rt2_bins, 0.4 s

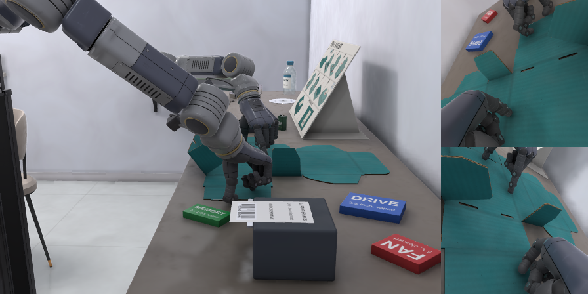R 559 -231 -1, 5 6 -100, 55 83 8, 30, tips 15 15 107, 16 77 108, 6 43 74, -10 40 66, -21 39 60. L 577 31 13, 1 0 -100, -51 86 0, 69, tips 15 11 122, 15 -102 125, 6 -43 74, -10 -40 66, -22 -39 60. Base. Camera 591 -1119 342, -8 96 -26, 100 8 -1

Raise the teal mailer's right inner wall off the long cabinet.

0 128 130 133 129 127 128 178 128 128 128 128 128 128 128 128 128 128 128 128 128 128 128 128 128 128 128 128 128 112 128 128 128 128 128 128 128 128 128 128 128 128 128 128 128 128 128 128
